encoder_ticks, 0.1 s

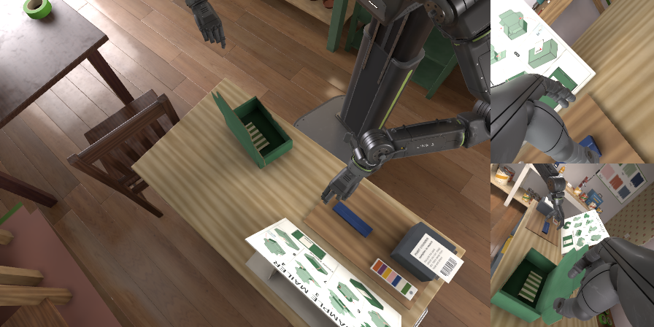R joints 61 63 -65 102 120 -61 -62, 466 -182 299, 1 24 -97, 5 97 24, 19, tips 13 18 104, 13 61 106, 5 36 62, -8 34 56, -18 33 50. L joints -19 49 -7 118 15 -55 45, 407 339 101, 4 0 -100, -98 -18 -4, 68, tips 13 1 105, 20 -80 106, 6 -79 105, -8 -33 55, -18 -33 50. Torso joints 859. Base. Camera 703 516 1071, -11 -38 -92, -85 52 -11
2739,2760,1305,3211,3414,1352,1344,19,13,18,104,13,61,106,5,36,62,-8,34,56,-18,33,50,1831,2606,1966,3390,2223,1426,2562,68,13,1,105,20,-80,106,6,-79,105,-8,-33,55,-18,-33,50,859,0,0,2048

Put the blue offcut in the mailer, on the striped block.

2740,2759,1304,3209,3414,1351,1344,19,13,18,104,13,61,105,5,36,62,-8,34,56,-17,33,49,1757,2652,2033,3310,2271,1539,2552,68,13,1,104,20,-80,106,5,-79,105,-8,-34,55,-18,-33,50,859,0,0,2048
